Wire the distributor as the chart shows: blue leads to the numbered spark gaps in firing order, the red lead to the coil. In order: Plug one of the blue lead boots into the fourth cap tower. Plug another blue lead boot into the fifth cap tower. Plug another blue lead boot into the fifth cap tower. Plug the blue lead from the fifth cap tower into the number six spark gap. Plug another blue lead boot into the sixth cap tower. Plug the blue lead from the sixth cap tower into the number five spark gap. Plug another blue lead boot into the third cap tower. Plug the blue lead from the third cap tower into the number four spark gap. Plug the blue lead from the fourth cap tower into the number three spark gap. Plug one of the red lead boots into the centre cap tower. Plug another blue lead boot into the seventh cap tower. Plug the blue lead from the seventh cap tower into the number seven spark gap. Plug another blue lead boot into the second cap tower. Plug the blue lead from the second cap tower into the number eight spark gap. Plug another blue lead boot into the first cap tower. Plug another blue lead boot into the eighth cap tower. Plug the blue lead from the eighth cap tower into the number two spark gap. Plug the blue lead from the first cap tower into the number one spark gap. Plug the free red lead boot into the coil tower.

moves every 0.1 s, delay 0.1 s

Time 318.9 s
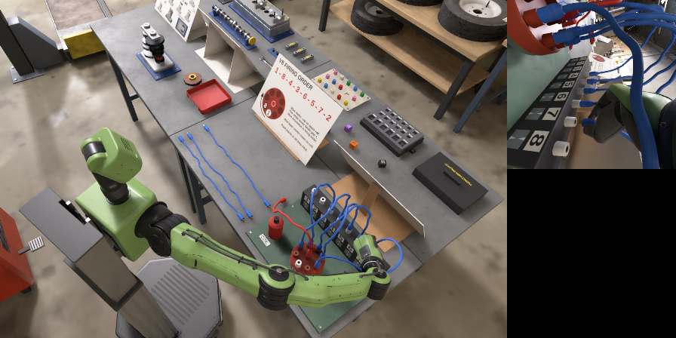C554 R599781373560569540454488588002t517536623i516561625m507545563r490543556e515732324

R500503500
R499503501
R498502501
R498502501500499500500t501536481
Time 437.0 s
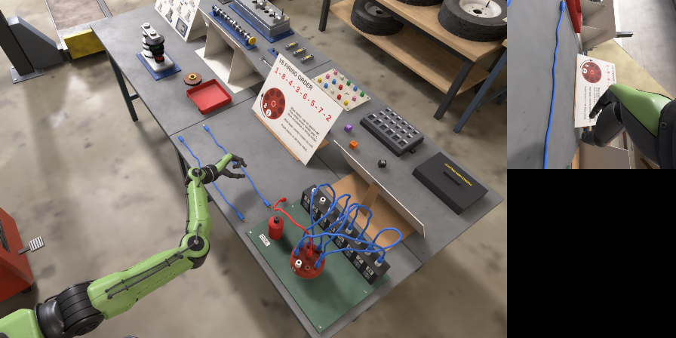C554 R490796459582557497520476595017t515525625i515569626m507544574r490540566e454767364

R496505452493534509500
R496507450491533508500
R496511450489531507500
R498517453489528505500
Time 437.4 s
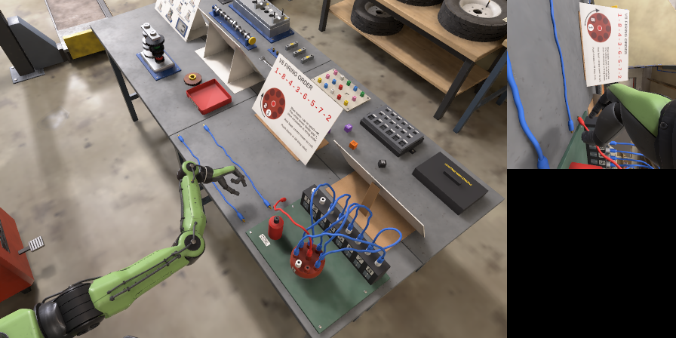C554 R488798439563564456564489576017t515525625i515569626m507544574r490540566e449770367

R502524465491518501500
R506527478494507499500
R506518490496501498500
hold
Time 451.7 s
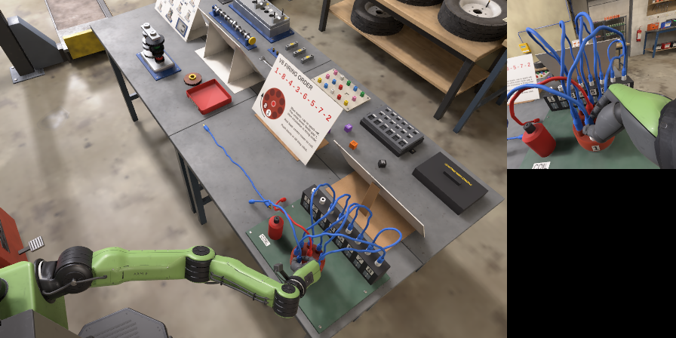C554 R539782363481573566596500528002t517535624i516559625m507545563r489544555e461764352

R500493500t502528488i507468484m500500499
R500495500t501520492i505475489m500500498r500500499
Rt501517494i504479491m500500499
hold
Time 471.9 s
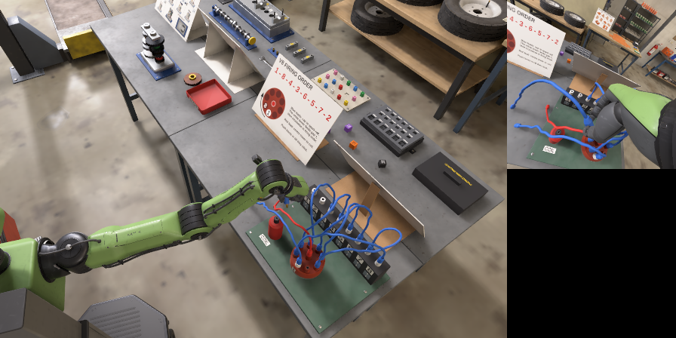C554 R526738394484599502590514541004t516533624i516559626m507545562r490543555e460734372

hold
B496500502
B484500506
R500499499 B471500512
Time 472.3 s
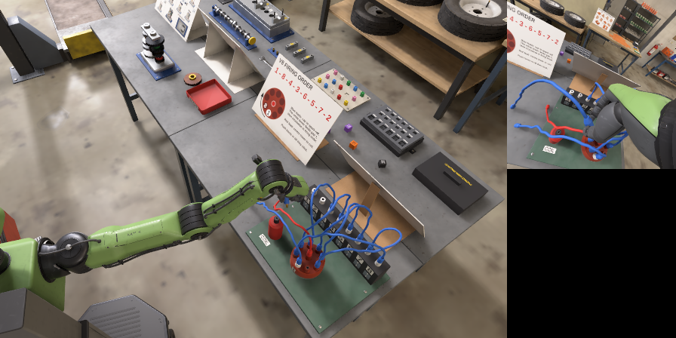C554 R526738394484599502590514542004t516533624i516559626m507545562r490543556e460734372

B466500514
B474500511
hold
hold
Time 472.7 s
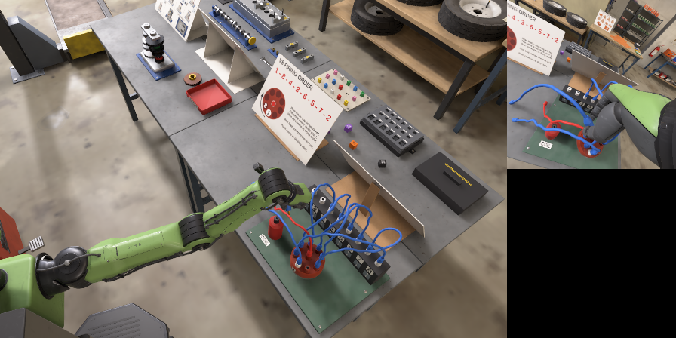C554 R528737386484599502589514544004t516533624i516559626m507545562r490543556e462734364

hold
hold
hold
Rt501518493i504480492
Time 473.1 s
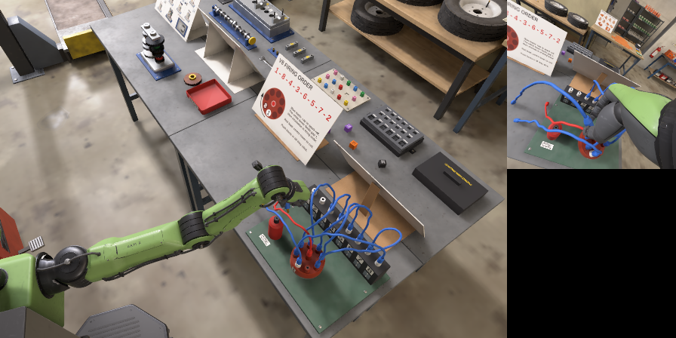C554 R527737389484599501588514545004t516533624i516559626m507545562r490543556e461734365

hold
hold
hold
hold
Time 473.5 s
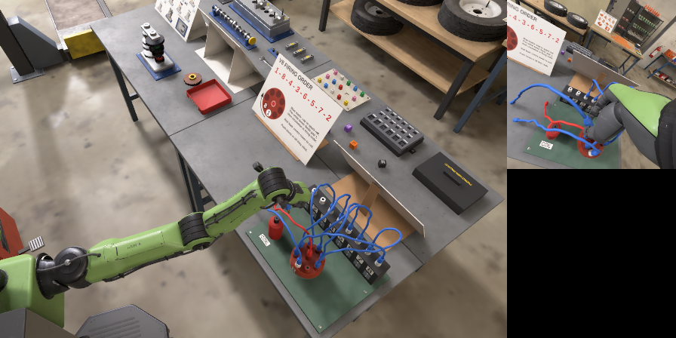C554 R527737388484599502588514545004t516534624i518559626m507545562r490543556e462734364

hold
hold
hold
hold
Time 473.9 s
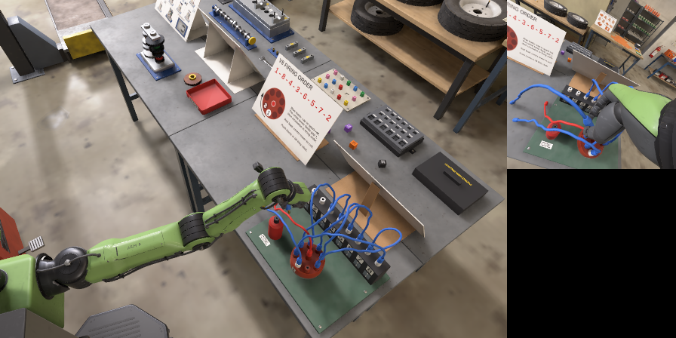C554 R527737388484599502588514544004t516534624i518559626m507545562r490543556e462734364

hold
hold
hold
hold
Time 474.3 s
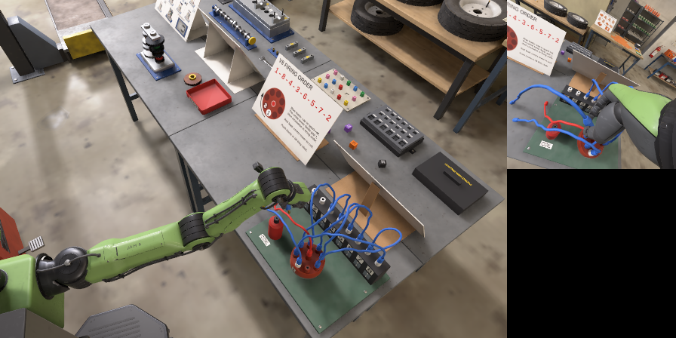C554 R527737388484599502588514544004t516534624i518559626m507545562r490543556e462734364

R503503488507501503500t503518494
R507507475514503506500
R513516459519505508500t503520493i501478490
R515525450522506508500t503518494i501480492
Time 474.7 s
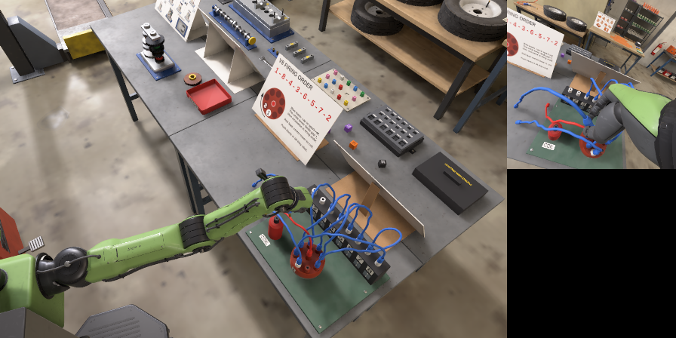C554 R528739384480597511589513544004t516534624i518559626m507545562r490543556e462735361

R516534448522508507500
R516540452522510504500i503481492
R520545460521512502500
R523549470521514500500
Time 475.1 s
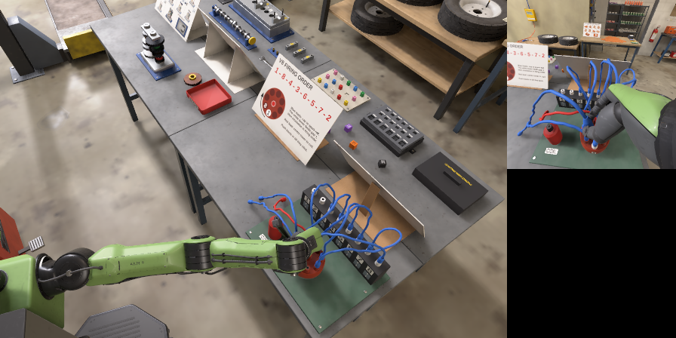C554 R535751365474586543592509538004t517533624i518559626m507545562r490543556e465743350

R524550483521515500500t502521492i502479491
R522549494520514500500
R514541500513509500500t503526490i505476489
R505531500t503529487i506472486
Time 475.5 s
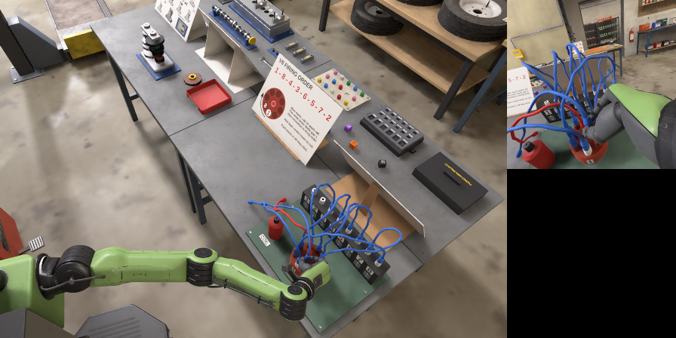C554 R545774358486567573598500518004t517533624i516559625m507545562r490543556e464758346

R501517499500500500500t504533484i507468483
Rt503529487i506472486
R500500500t502522492i504478491r500501500
Rt501518494i503481493
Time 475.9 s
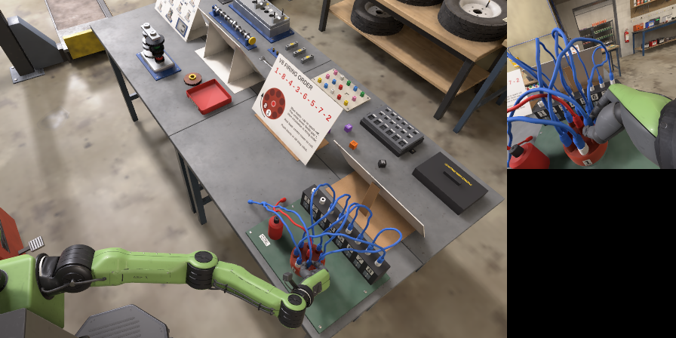C554 R546780358487565574598500517003t517534624i516559625m507545562r490543556e463760346

Ri503481492
hold
hold
hold
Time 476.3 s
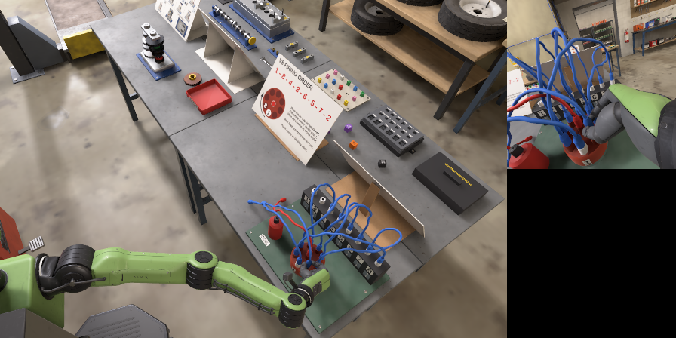C554 R546780358487566574598500517004t516533624i516558625m507545562r490544555e463760346

hold
hold
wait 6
Rt501520493i503482493r500499500
hold
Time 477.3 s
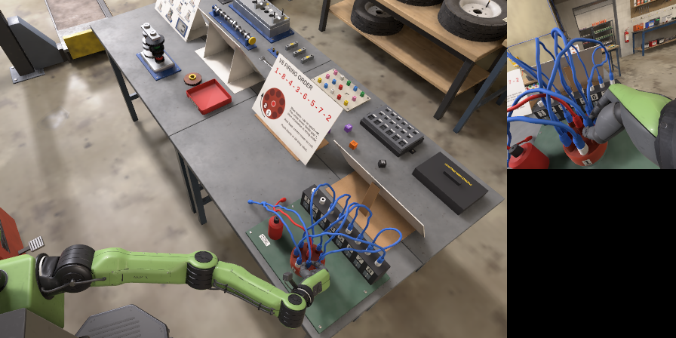C554 R546780358487566574598500517004t516532624i516558625m507545562r490544555e463760346

hold
hold
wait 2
R500501500
R500503500
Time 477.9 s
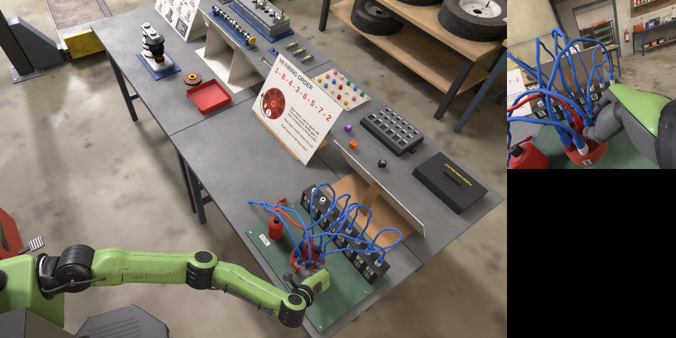C554 R546780358487566574598500517004t516533624i516559625m507545562r490543556e463760346

R499505499
R499506499
R500506500
R500505500
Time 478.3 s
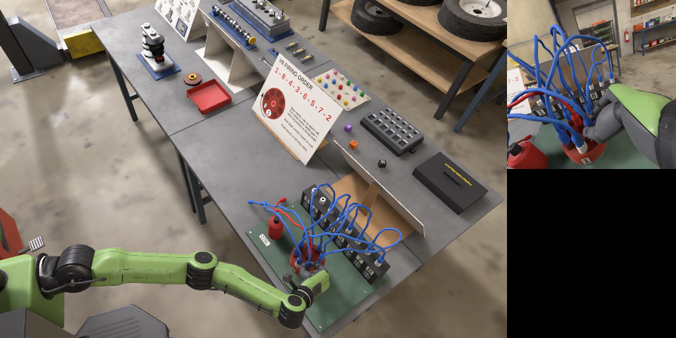C554 R546782357487566574598500517004t516533624i516559625m507545562r490543556e463760345

R500504500
R499504500t502522492i504480492
R499505500t502526490i505476489
R499505500t502530487i505472486
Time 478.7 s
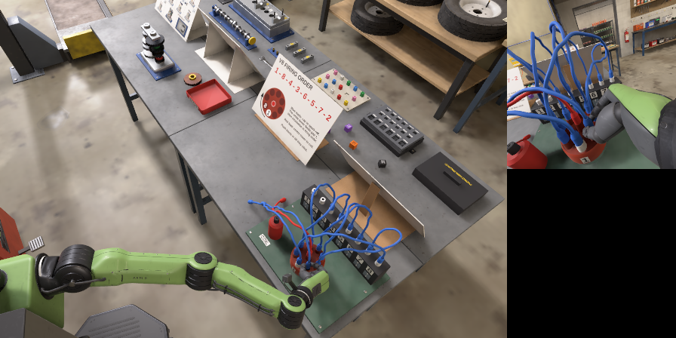C554 R546783358487566574598500517004t516533624i516559625m507545562r490543556e463761345

R499505500t502533484i505468482
R499506500500499500500t503536482i508465480e500503499
Rt504539479i508462476
Ri508461476
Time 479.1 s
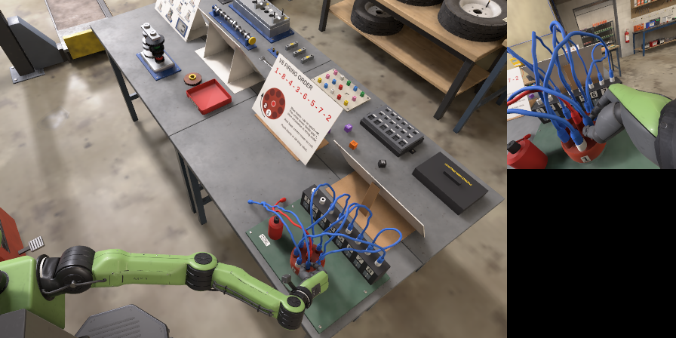C554 R545783358487565574598499518003t516534624i516559625m507545562r490543556e463762346

R500506499500500501500
hold
hold
R500504500
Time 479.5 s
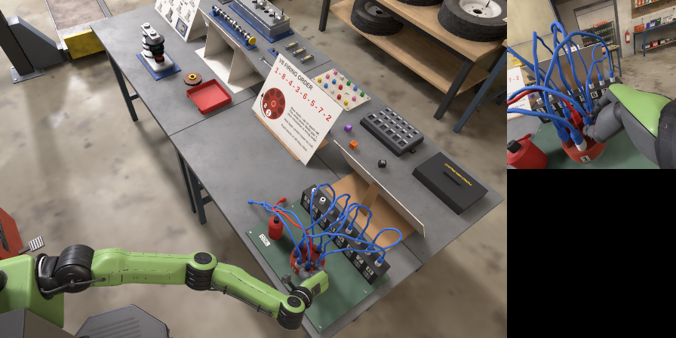C554 R545783358487566574598499518002t517535624i516559625m507545562r490543556e463761345

R500502500
R501500500
R500498500
R500496500
